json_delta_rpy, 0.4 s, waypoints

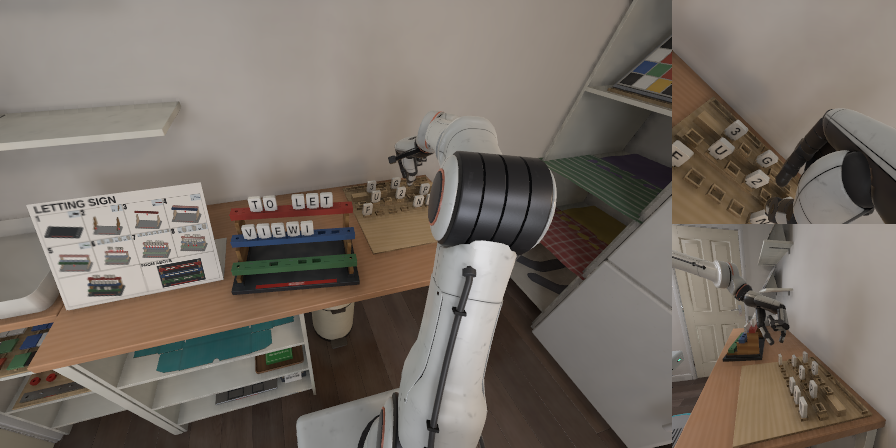R 736 -292 190, 13 -25 -96, 99 -1 14, 5, tips 22 47 177, 22 86 178, 9 62 105, -14 57 94, -30 55 84. Base. Camera 23 136 677, 73 -18 -66, -23 -97 0

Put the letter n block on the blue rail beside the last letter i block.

{"arm": {"position": {"x": 30.4, "y": -79.0, "z": -44.8}, "rotation": {"roll": 1.5, "pitch": -1.5, "yaw": 0.9}, "thumb": {"thumb_x": 0.1, "thumb_y": 0.2, "thumb_z": 0.0}, "index": {"index_x": -0.2, "index_y": -0.3, "index_z": -0.1}, "middle": {"middle_x": -0.1, "middle_y": 0.0, "middle_z": -0.2}, "ring": {"ring_x": -0.1, "ring_y": 0.0, "ring_z": -0.7}, "little": {"little_x": 0.5, "little_y": 0.1, "little_z": 0.2}}, "base": {"forward": 0.1, "left": -0.1, "turn_left": 0.0}}
